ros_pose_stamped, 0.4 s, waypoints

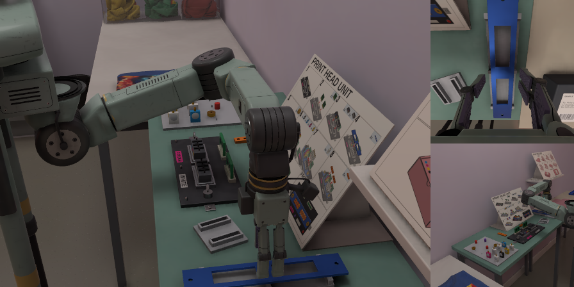R 511 -405 66, 0 0 -100, -24 -97 0, 66. Base. Camera 182 -994 644, 33 82 -47, 93 -38 -1
pose: {position: {x: 0.5109, y: -0.4048, z: 0.0664}, orientation: {x: -0.992, y: 0.123, z: -0.002, w: 0.001}}
gripper: {position: 0.0664}
base: {forward: 0.0000, left: 0.0000, turn_left: 0.000}

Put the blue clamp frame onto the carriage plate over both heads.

pose: {position: {x: 0.5128, y: -0.4053, z: 0.0442}, orientation: {x: -0.993, y: 0.117, z: -0.002, w: 0.000}}
base: {forward: -0.0002, left: 0.0001, turn_left: 0.000}
